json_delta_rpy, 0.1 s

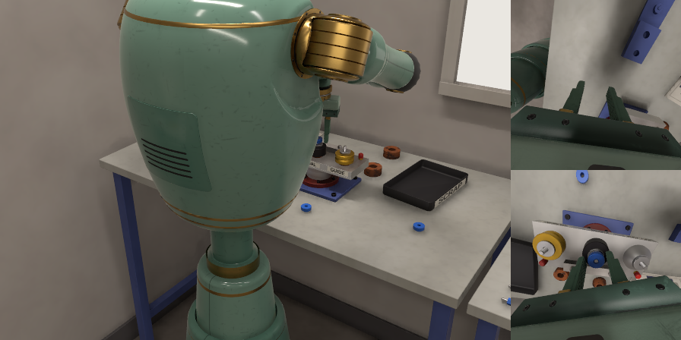R 424 35 149, 0 1 -100, -39 92 0, 36. L 297 205 111, 0 0 -100, 99 12 0, 40. Base. Camera -816 -722 798, 70 55 -46, 61 -79 -3

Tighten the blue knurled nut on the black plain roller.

{"right": {"position": {"x": -0.8, "y": 0.4, "z": -0.8}, "rotation": {"roll": 0.0, "pitch": 0.2, "yaw": 12.0}}}
